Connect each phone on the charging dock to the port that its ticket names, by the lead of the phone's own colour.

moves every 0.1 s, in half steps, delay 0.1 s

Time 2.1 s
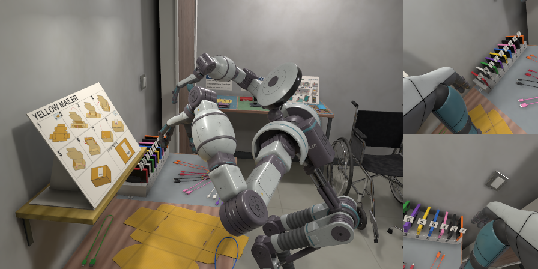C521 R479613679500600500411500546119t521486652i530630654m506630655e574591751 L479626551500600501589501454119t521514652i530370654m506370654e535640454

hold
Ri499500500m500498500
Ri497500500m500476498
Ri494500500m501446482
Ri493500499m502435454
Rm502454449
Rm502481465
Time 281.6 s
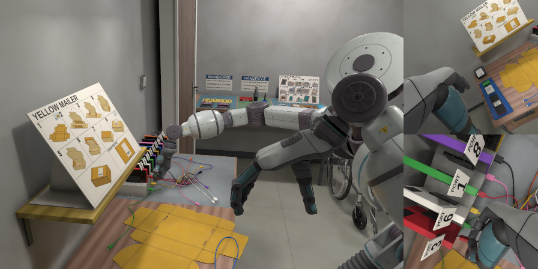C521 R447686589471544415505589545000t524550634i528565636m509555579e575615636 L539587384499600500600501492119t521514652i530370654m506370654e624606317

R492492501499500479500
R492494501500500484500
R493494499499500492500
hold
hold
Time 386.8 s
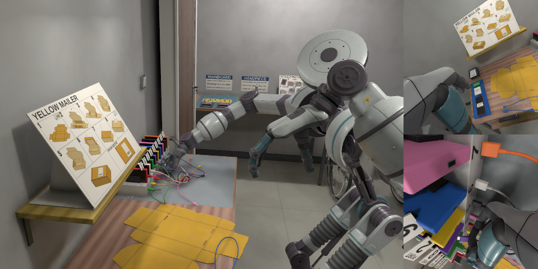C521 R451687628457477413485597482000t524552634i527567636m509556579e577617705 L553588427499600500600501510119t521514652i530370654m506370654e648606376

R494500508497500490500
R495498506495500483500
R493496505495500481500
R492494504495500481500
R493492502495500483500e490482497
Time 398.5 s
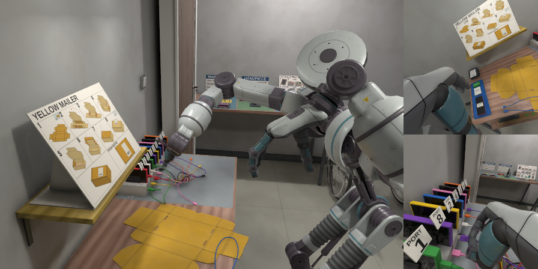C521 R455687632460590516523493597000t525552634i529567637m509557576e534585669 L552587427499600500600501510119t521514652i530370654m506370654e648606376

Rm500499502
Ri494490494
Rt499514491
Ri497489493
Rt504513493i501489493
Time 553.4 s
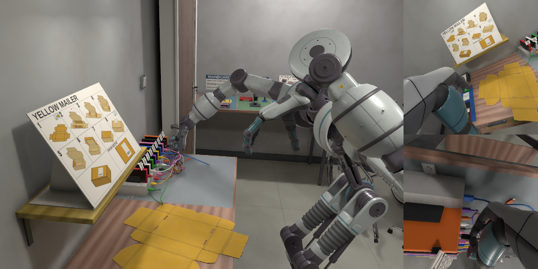C521 R457682684453483413525591469000t523555632i528567634m509556579e563590732 L554587461499600500600501510119t521514652i530370654m506370654e648607410

hold
R489500504
R486500505
R482502504
R479502504
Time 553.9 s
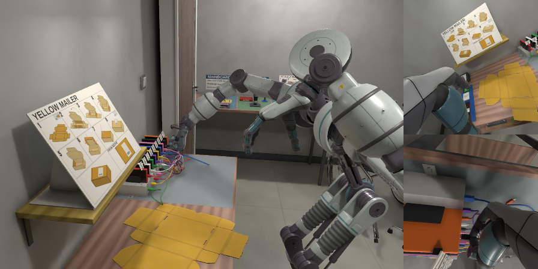C521 R457682684453483413525591469000t523555632i528567634m509556579e562590732 L554587461499600500600501510119t521514652i530370654m506370654e648607410

R479500504
R481498505
R480500502
R480500502
Rt507522485
hold
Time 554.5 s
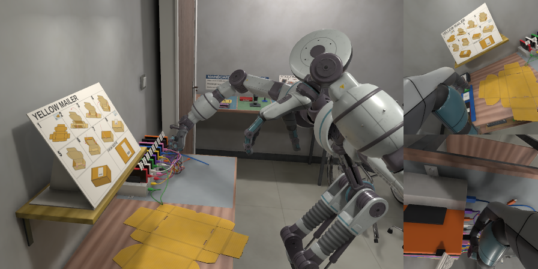C521 R456682685453483413526591468000t522555632i528567634m509556579e561591731 L554587461499600500600501510119t521514652i530370654m506370654e648607410

hold
Rt505513490i503486491m500499503
R483500502t503497498i500499498m500498509
R488500503t502486501i499508501m500499509
R493500502t502484503i498510503m500500508
R497502500t503485503i498510503m499501505
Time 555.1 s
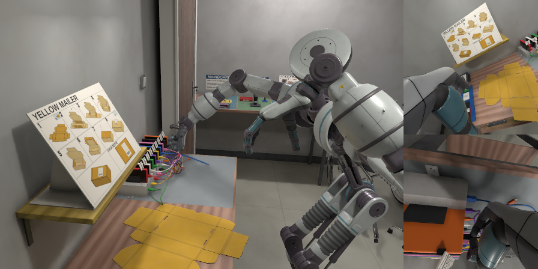C521 R455682685453483413525591468000t523547632i527572634m509554587e561591731 L554587461499600500600501510119t521514652i530370654m506370654e648607410

R504502498t501493501i499506502m500500504
R510500500t500499500i500501500
R510498503t500502500i501498500
R506498505503504500500i500498499
R503500505507508498500
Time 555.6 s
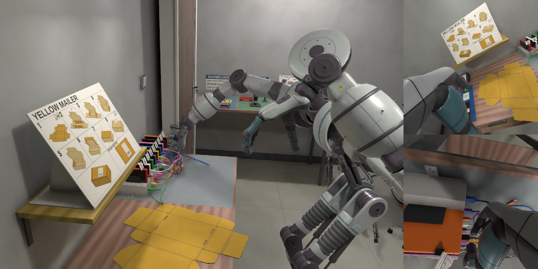C521 R456682685453483413525592469008t524538634i527578636m509554592e562590732 L553588461499600500600501510119t521514652i530370654m506370654e648607410

R504500508513514493500i500499500
R506498512519522489500
R509496515521526489500
R509498515524528488500
R506498515525528487500
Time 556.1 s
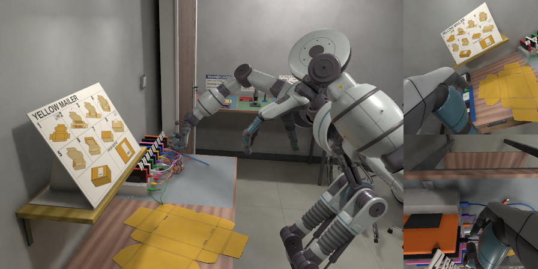C521 R457683688438499421527594477006t524539634i526577636m509554592e570583736 L553588461499600500600501510119t521514652i530370654m506370654e648607410

R505498514524528486500
R507494511522528484500
R508488509522528484500
R509480507522528482500
R509476505519528479500
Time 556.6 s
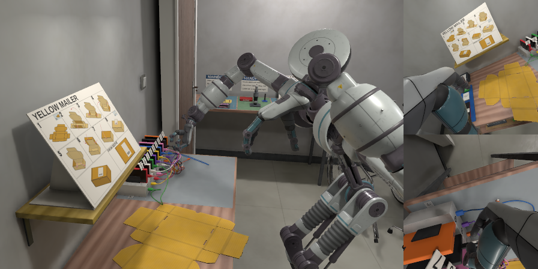C521 R458682693422522441534593489006t524539634i526577636m509554592e573566734 L553588461499600500600500510119t521514652i530370654m506370654e648607410

R509474502517528478500
R510476500517528478500
R511480499518528476500
R512484497517528475500
R516494492513528474500
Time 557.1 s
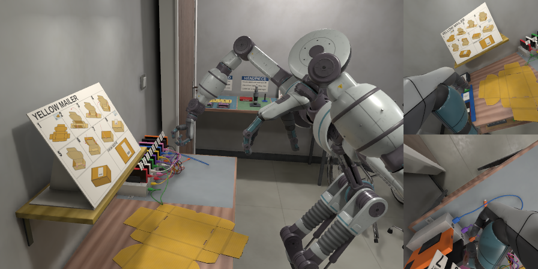C521 R461677695416544467549587493006t524539634i526577636m509554592e564540714 L553587461500600500600500510119t521514652i530370654m506370654e648606410

R523502487510528475500e451452401
R525510484507524475500e470474438
R524512486507522475500e485490473
R525514487507524475500e492500491
R525514487507526475500e492504494
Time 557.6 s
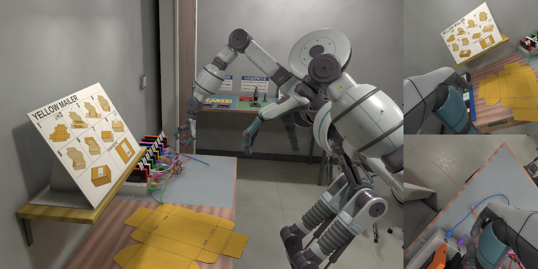C521 R468678693423563490564576487006t524539634i526577636m509554592e555529695 L553588461499600500600501510119t521514652i530370654m506370654e648607410

R527514485505528474500e489508494
R525512484505530474500e487512495
R522514484504530472500e484518498
R519520489501528473500e480528502
R510520490495526474500e482538516
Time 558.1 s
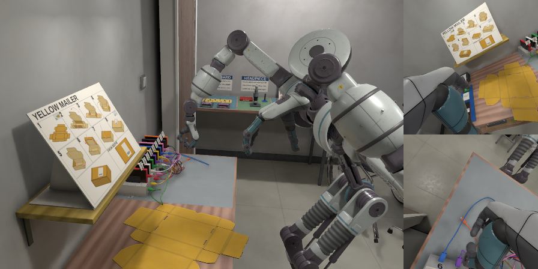C521 R474682691438578509574562474006t524539634i526577636m509554592e552531694 L553588461499600500600501510119t521514652i530370654m506370654e648607410

R501522488491528473500e486552535
R499524489488528473500e489566547
R497526490488528476500e490572548
R496524489488526476500e491576547
R496522489488526476500e491578541
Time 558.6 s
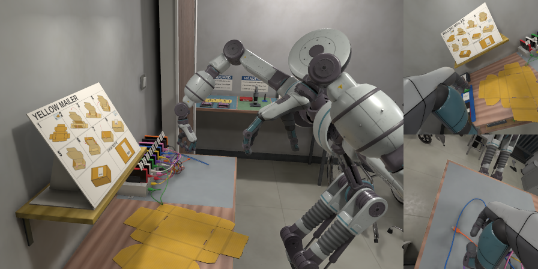C521 R476689688463592516577540449006t524539634i526577636m509554592e548545702 L553588461499600500600501510119t521514652i530370654m506370654e648607410

R497524490488526476500e488572529
R499524492488528476500e480564512
R497524490488528476500
R496524489488528476500
R496524489488526476500
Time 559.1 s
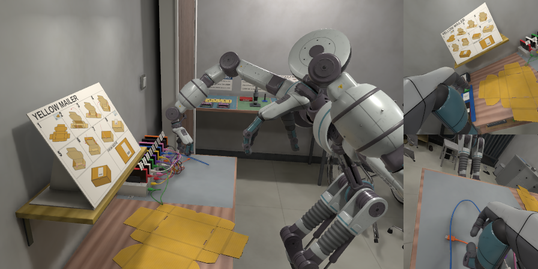C521 R477695685489599513568517429006t524539634i526577636m509554592e544562707 L553587461499600500600501510119t521514652i530370654m506370654e648607410

R497524490488524476500
R499522492490520480500
R499516494494516488500
R500508497498510493500
R500504500
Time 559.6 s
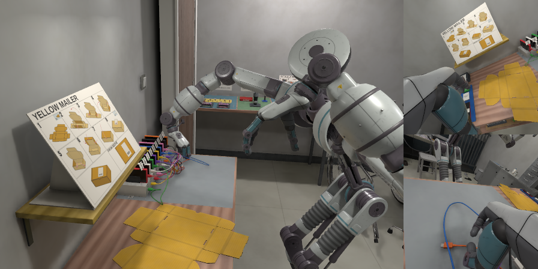C521 R477700683508600506555500416006t524539634i526577636m509554592e538574704 L553588461499600500600501510119t521514652i530370654m506370654e648607410

hold
hold
hold
R500502500500494500500
R500504500500488500500e500512503
R501508498500480500500e498524506
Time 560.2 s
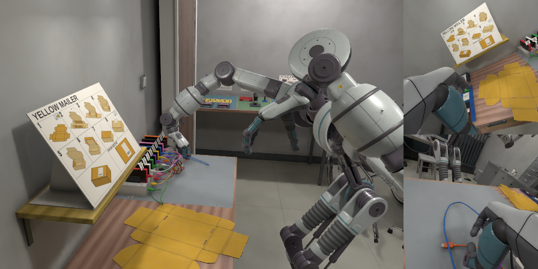C521 R477701683509599506556500417006t524539634i526577636m509554592e537575704 L553588461499600500600501510119t521514652i530370654m506370654e648607410

R502514501500472500500
R500514503500468500500
R503518502500468500500
R503518502500476500500
R503518505502486501500
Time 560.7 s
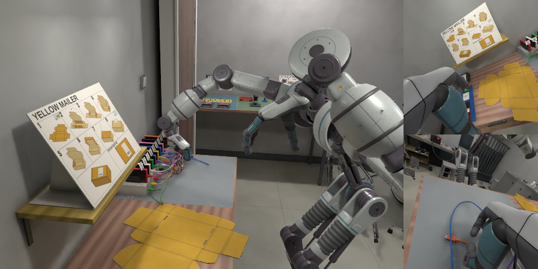C521 R478704683507600507575499434006t524539634i526577636m509554592e535580702 L553588461499600500600500510119t521514652i530370654m506370654e648607410

R507516511502494501500
R509512515
R510508516
R511504519
R511504519
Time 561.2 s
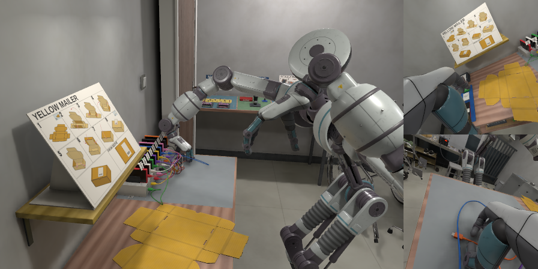C521 R480707686506600508578500437006t524539634i526577636m509554592e535581702 L553588461499600500600501510119t521514652i530370654m506370654e648607410

R510504516
R507504511
R503502505
hold
hold
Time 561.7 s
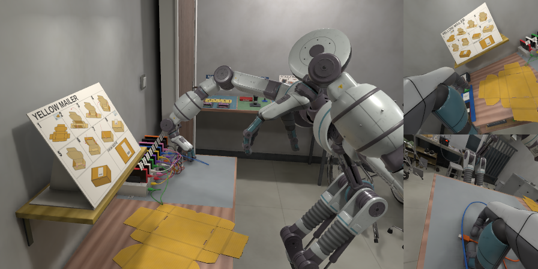C521 R482708689506600508578500437006t524539634i526577636m509554592e536581704 L553588461499600500600501510119t521514652i530370654m506370654e648607410

R502506501t500503500i501496500
R502510501t500505500i501495500
Ri500495500
R500510500t500503500i500495500
Rt500503500i500496500
Ri501496500
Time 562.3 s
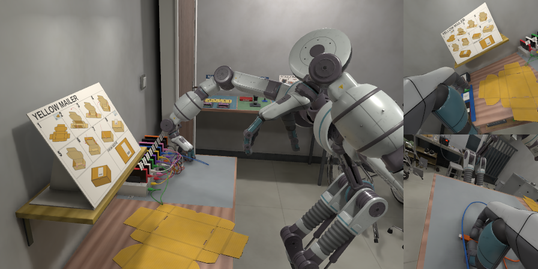C521 R482709689506600508578500437000t524544633i527570635m509554592e536581704 L553588461499600500600501510119t521514652i530370654m506370654e648607410

Rt500503501i501496501
Rt500498501i500501501
Rt501508496i501493496m500500499
R500506503t502517491i503484491m500500496
R500494503t503523486i504479486
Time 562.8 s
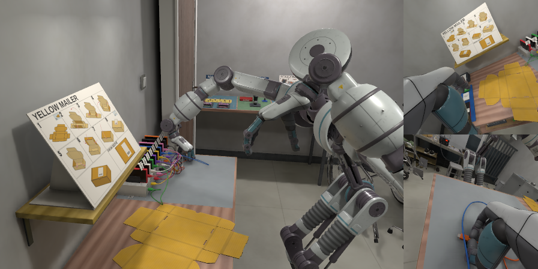C521 R482709689506600508578500437000t525548631i528565633m509554592e536581704 L553588461499600500600501510119t521514652i530370654m506370654e648607410

R499480502t503522487m500500496
R500470500t503521488i504481488m500500496
R500470500t502517490i503484490m500500496
R500480500t501514493i502487493m500500496
Rt501511495i502490495m500500496
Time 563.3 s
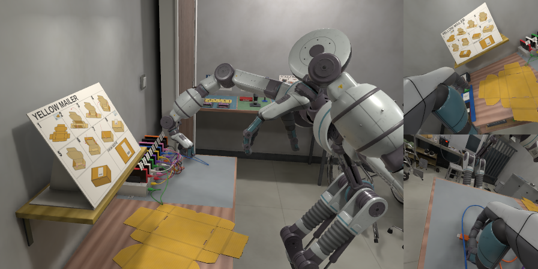C521 R482703690506600508578500437000t525549632i528565634m509554585e537578705 L553587461499600500600501510119t521514652i530370654m506370654e648607410

R500500500t501510495m500500496
Rt500511494m500500496
Rm500501497
hold
hold
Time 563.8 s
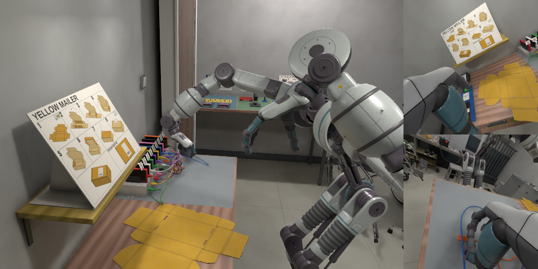C521 R482703690506600508578500437000t528548633i533564635m509555579e537577705 L553588461499600500600501510119t521514652i530370654m506370654e648607410

R498500496500498500500
R497500490
R494498478500494500500
R491494465500490503500e495500493
R491486460497488508500e509500512
R494478465492488514500t498513493i497490494e525486527
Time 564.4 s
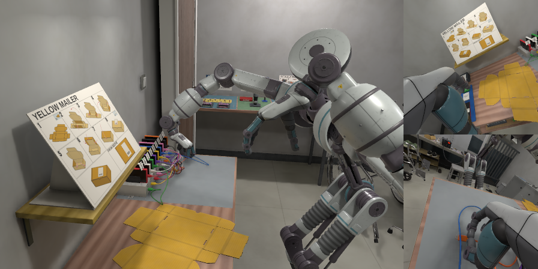C521 R480703685505600508580501441000t528548633i533564635m509555578e536577703 L553588461499600500600501510119t521514652i530370654m506370654e648607410

R500464477488486521500t499515491i498487492e539470541
R508460486486484525500t499518489i498485490
R509460495488484529500t501520488i501482488
R509466502491484531500t503522486i504479486
R509472507497484533500t504525484i505477484
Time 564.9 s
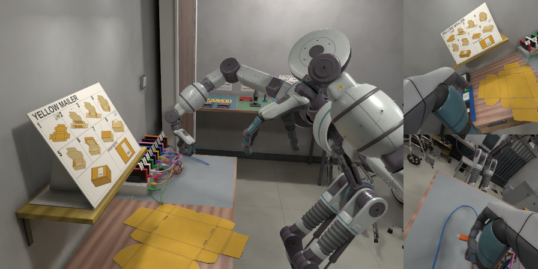C521 R480694679486599499586512451000t525549633i528565635m509555578e547570714 L553588461499600500600501510119t521514652i530370654m506370654e648607410

R508476509501484534500
R509476512503484532500t503522486i504480486
R509478512503484532500t503519489i504483489m500501498
R507478513501484534500t502515492i503486492
R509480512501486534500t501513493i502489493
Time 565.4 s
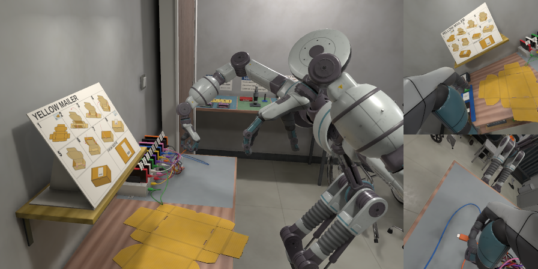C521 R481688682458590494585538464000t525549634i528564635m509556578e562563726 L553588461499600501600501510119t521514652i530370654m506370654e648607410

R506482515500486533500m500500501
R502486514495484532500
R499490514493482532500
R498494516490482533500
R496494518488482531500
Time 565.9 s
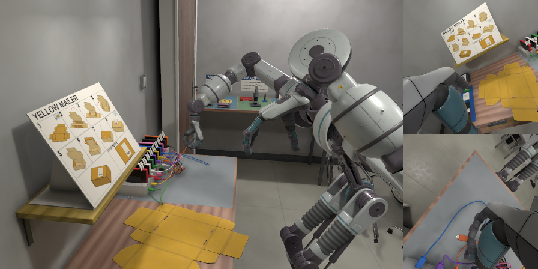C521 R481683684434574484575561474000t526549634i530565636m509556578e580566738 L553588461499600501600501510119t521514652i530370654m506370654e648607410

R498496519487482530500t500514492i500487492
R498496519487482530500t500513493i500488493
R496496518485484532500t501514492i501487492
R495496519487484533500t501513493i502488493
R494496518488482531500t502514492i503487492
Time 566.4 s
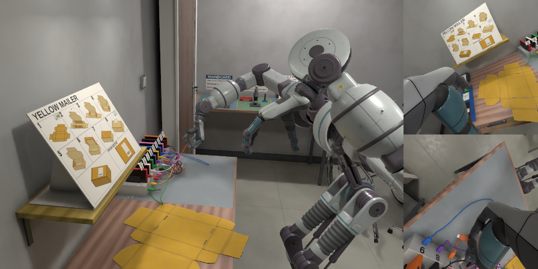C521 R479680688421551465560577477000t525549634i528565636m509556578e600584749 L553588461499600501600501510119t521514652i530370654m506370654e648607410

R495496516488482531500t502517490i503485490m500500501
R495498516487482530500
R495500516485482529500
R492500517485480529500
R488502516483478525500
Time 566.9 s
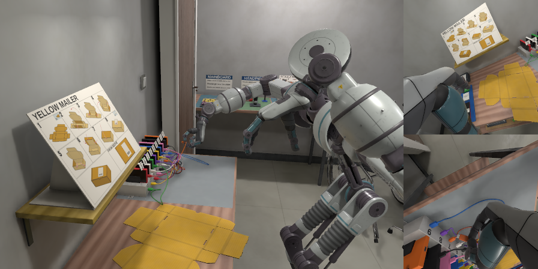C521 R478679691418526449543587476000t525549634i528565636m509556579e612600753 L553588461499600500600501510119t521514652i530370654m506370654e648607410

R485506513482476519500t502520488i503482487e459464491
R479508511481476518500t503522486i504480485e437462486 Le500500500
R478510508481474518500t503524484i504478483e424468481 Le499500502
R475508509480472520500t504526483i505476482e410472475
R474510510477470520500t504525483i505477482e395482466 Le500502500
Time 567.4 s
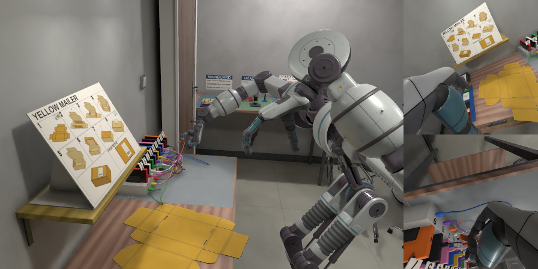C521 R474679694427502431532590469000t525549634i528565636m509556579e602594751 L553588461499600500600501510119t521514652i530370654m506370654e648607410

R476518512478472518500t504524484i505478483e397506460
R474508510478474518500t504525483i505476482
R477510510479474517500
R478510508479476517500
R477510507485480513500
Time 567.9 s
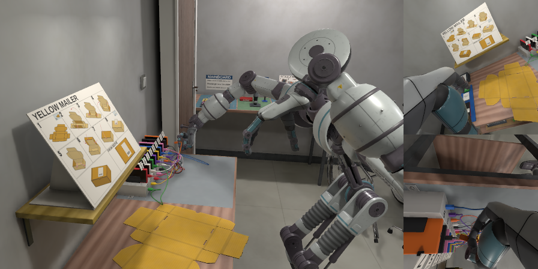C521 R469680696450476417527587458000t525549634i528565636m509556579e577595741 L553588461499600500600501510119t521514652i530370654m506370654e648607410

R478512506490486510500e437536461
R480508502493494505500e453518469
R489506501i505477482e474506482
R494500501t503522486i504480485m500500499e485498490
R500500500500500500500t502518489i503483489m500500497e491492493
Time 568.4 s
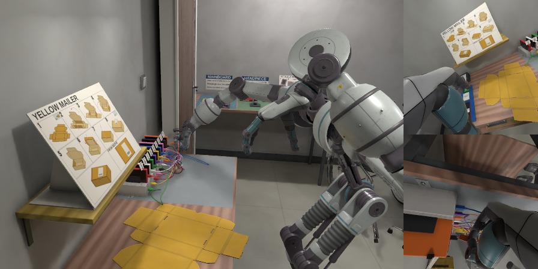C521 R464682697461465415525585453000t525549634i528565636m509556579e562602732 L553588461499600500600500510119t521514652i530370654m506370654e648607410

Rt501514492i502486492
R500502500t501513493i502488493m500500499
Ri502488492m500500501
Rm500500502
hold
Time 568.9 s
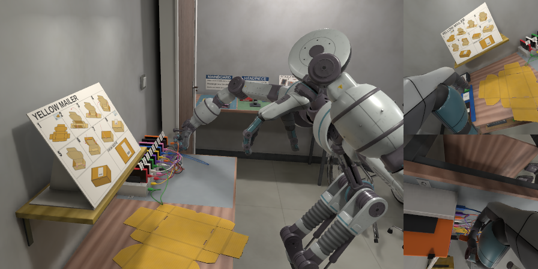C521 R464682697461465415525585453000t524549634i528565636m509556576e561601731 L553588461499600500600501510119t521514652i530370654m506370654e648607410

hold
R499500502500504503500
R498502503499510507500
R495502503497516513500
R495502503496522515500e522500517
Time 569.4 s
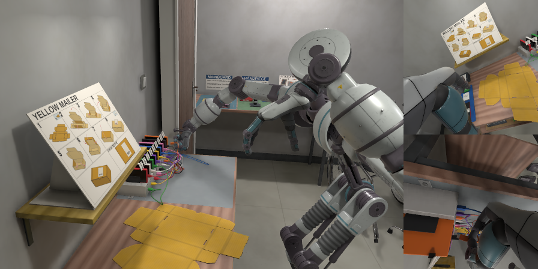C521 R463682697459464416522585453000t524549634i528565636m509556578e563601732 L553588461499600500600501510119t521514652i530370654m506370654e648607410

R496502502497518513500t502514491i503486491
R496502502498512509500t502517490i503484489e505496504
hold
Rt501513492i502487492
hold
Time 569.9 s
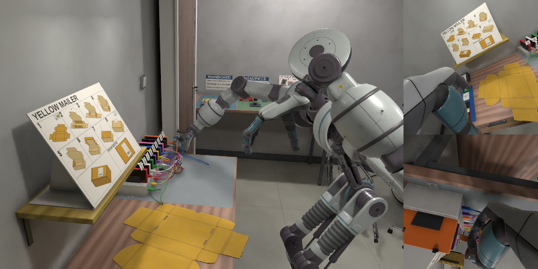C521 R462682698453458422507586449000t525549634i529565636m509556578e565601734 L553588461499600500600501510119t521514652i530370654m506370654e648607410

hold
hold
hold
R497500500497496498500
R496500499495490496500
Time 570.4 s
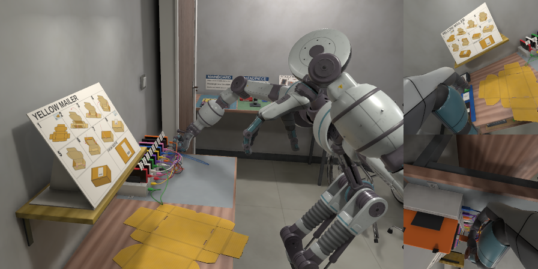C521 R462682698453458422508585449000t526549634i529565636m509556578e566601734 L553588461499600500600501510119t521514652i530370654m506370654e648607410

R496502499495488496500
R496502499494488498500
hold
hold
R500498500
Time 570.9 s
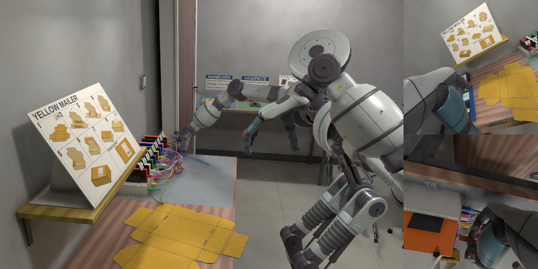C521 R461682698459456421514583446000t526549634i529565636m509556578e560604730 L553588461499600500600501510119t521514652i530370654m506370654e648607410

hold
hold
hold
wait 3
R500498503497498500500
hold
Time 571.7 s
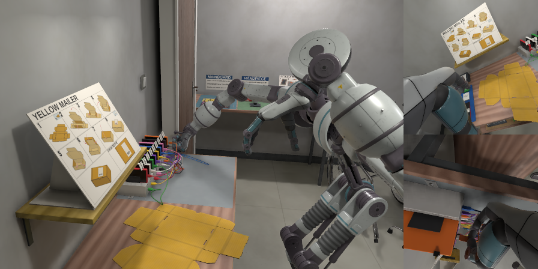C521 R461682698459455421514583446000t526549634i529565636m509556578e560604730 L553588461499600500600501510119t521514652i530370654m506370654e648607410

R499500504
R498500503499500502500
R495500503
R493500502
R492500504
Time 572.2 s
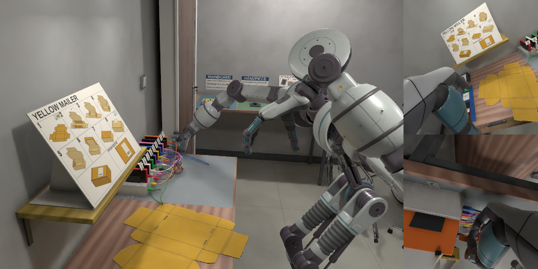C521 R460682699460454421514582445000t525549634i529565636m509556578e559606729 L553588461499600500600501510119t521514652i530370654m506370654e648607410

R492500504t501514491i501486491
R492500504t501517490i502484489
Rt502519488i503482487
R493502502t503521486i504480485
Rt504523485i505478484
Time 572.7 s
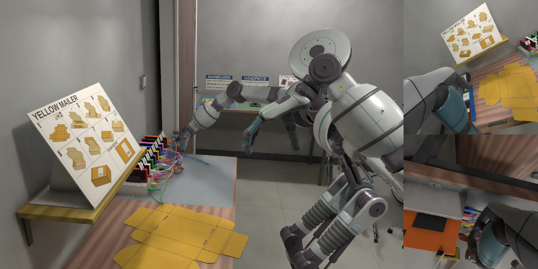C521 R460682699460454421514582445000t524549634i528565636m509556578e558607728 L553587461499600500600501510119t521514652i530370654m506370654e648607410

Rt504526483i506476482
hold
hold
R492502501e486498489
R489502501e480498484
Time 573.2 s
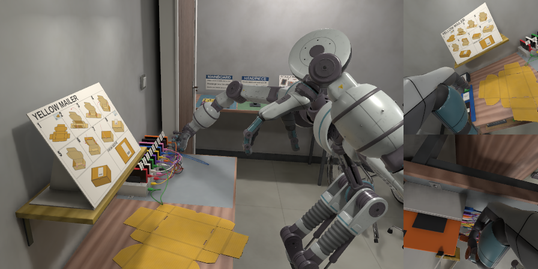C521 R460682700460454421514582445000t525550634i528565636m509556578e558607728 L553587461499600500600501510119t521514652i530370654m506370654e648607410

R487502500e480500484
R487500500
R487502500
R489500501
hold
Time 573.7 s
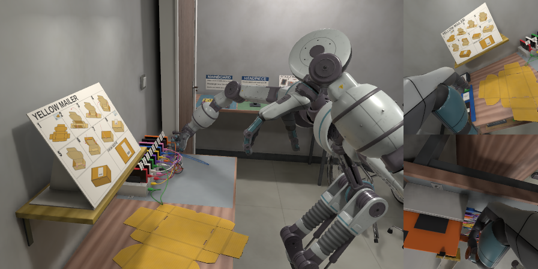C521 R459683700460454421514582445000t525550634i528565636m509556578e555606726 L554587461499600500600501510119t521514652i530370654m506370654e648607410

hold
R497502500
hold
hold
hold
hold
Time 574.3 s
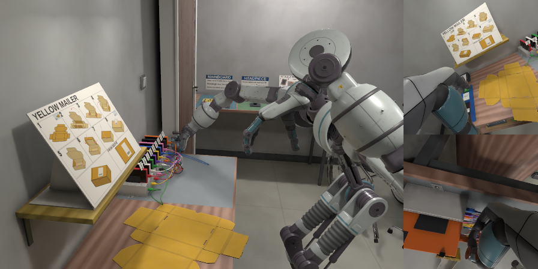C521 R459683700460454421514582445000t525550634i528565636m509556578e555606726 L553587461499600500600501510119t521514652i530370654m506370654e648607410

R500500500
hold
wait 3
R497500500t504524484i505478483m500499501
R493500499t502513490i503488490m500498505
R493500499t500497498i500504498m500498509
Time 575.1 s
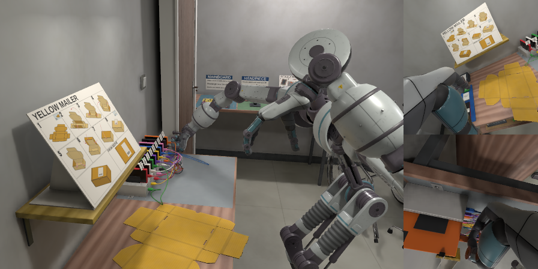C521 R459683700460454421514582445000t525550634i528565636m509556578e555606726 L553588461499600500600501510119t521514652i530370654m506370654e648607410

R493500499t500489501i499512500m500497510
R494500501t500488501i498513501m500500509
Rt501488501m499501506
Rt502490501
Rt501499500
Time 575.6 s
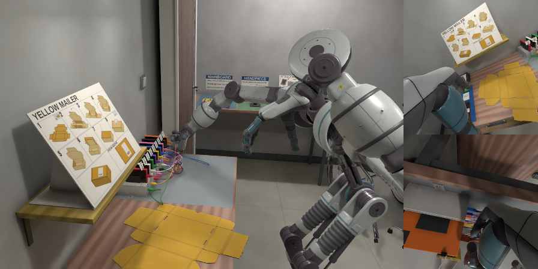C521 R458682700460454421514582445007t524538633i526578635m509554592e555607725 L553588461499600500600501510119t521514652i530370654m506370654e648607410

Rt500502500
R504502501t500503500
R507502501t500502500
R509502502i500500499
R508500503
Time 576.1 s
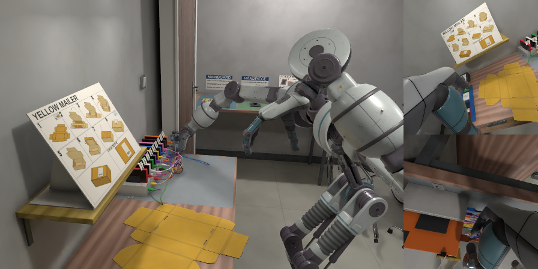C521 R458683700460454421514582445008t524538633i526579636m508554593e555606726 L553588461499600500600501510119t521514652i530370654m506370654e648607410

R507500508503500500500i500499500
R506498515508500499500t499496500i499504500
R512496527516500500500t500492500i499509500
R519486535523500500500t500490501i499512500
R524472537530502501500t500493500i499506500
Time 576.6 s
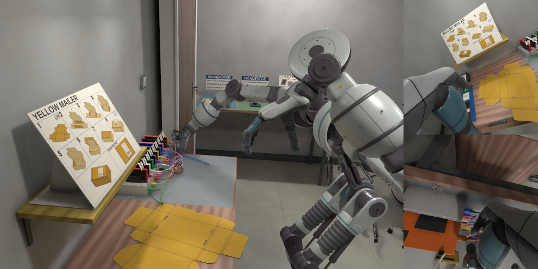C521 R460682703460458418515585449014t524535633i526583635m508554593e557604727 L553588461499600500600501510119t521514652i530370654m506370654e648607410

R536450538532502502500
R546440536530508503500i500499500e594414561
R507504495506506499500 B500500501
B500500501
R496500499503512502500
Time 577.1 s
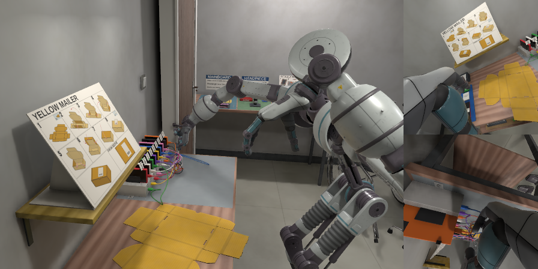C521 R464679706467466412518589459024t524528633i525589635m508554593e558599728 L553588461499600500600500510119t521514652i530370654m506370654e648607410

hold
R498498499
R498502499502502501500 B500500500
hold
R500500500500502500500
